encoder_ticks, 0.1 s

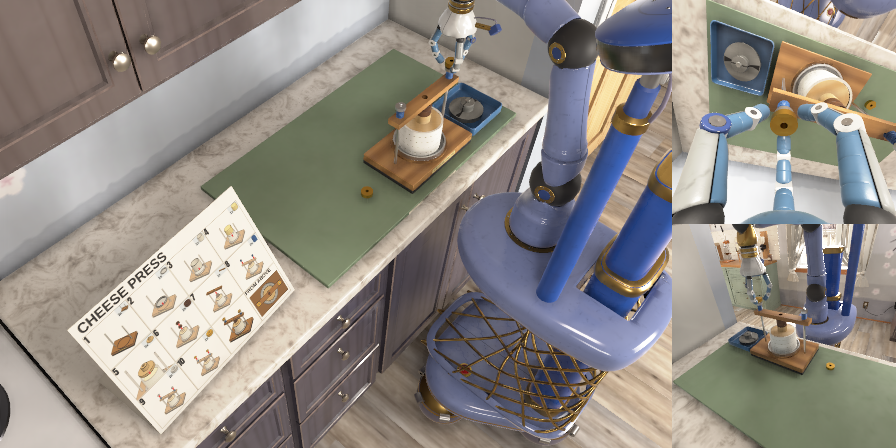R joints -3 5 -19 90 2 85 -93, 436 -97 262, 0 1 -100, 22 98 0, 38, tips 0 -27 147, 23 13 147, -23 13 146. Torso joints 507. Base. Camera -229 1039 1231, 43 -45 -78, -74 -68 -1
2011,2104,1827,3076,2069,3018,985,38,0,-27,147,23,13,147,-23,13,146,507,0,0,2048

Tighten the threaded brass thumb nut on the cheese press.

2029,2100,1847,3081,2069,3013,644,36,0,-25,147,22,12,147,-23,13,146,507,0,0,2048
